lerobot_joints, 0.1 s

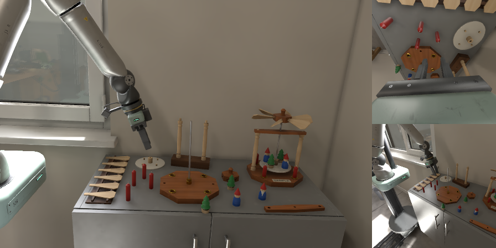R joints -48 20 -15 125 -12 17 38, 446 245 139, 35 6 -94, -15 99 1, 31. Torso joints 524. Camera 522 -693 492, 5 96 -29, 100 -4 5
{"j1.pos": -48.5, "j2.pos": 20.3, "j3.pos": -15.0, "j4.pos": 125.0, "j5.pos": -12.4, "j6.pos": 17.1, "j7.pos": 38.1, "grip.pos": 28, "t1.pos": 524.0}

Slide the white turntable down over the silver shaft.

{"j1.pos": -65.2, "j2.pos": 25.8, "j3.pos": -26.4, "j4.pos": 126.9, "j5.pos": -18.5, "j6.pos": 7.5, "j7.pos": 50.4, "grip.pos": 30, "t1.pos": 524.0}
